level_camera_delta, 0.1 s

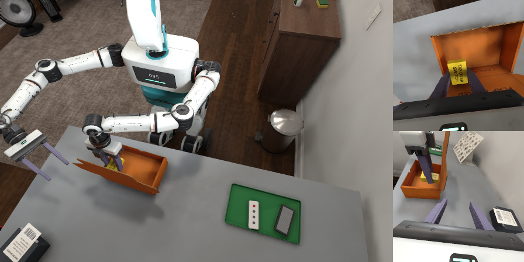R -583 776 267, 66 55 -51, -51 -17 -84, 70. L -378 830 302, -7 98 -20, 95 0 -31, 49. Base. Camera 934, -2 87 49, 100 3 0

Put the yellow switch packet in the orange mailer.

R500500500 L499542499500499500497 B500500500
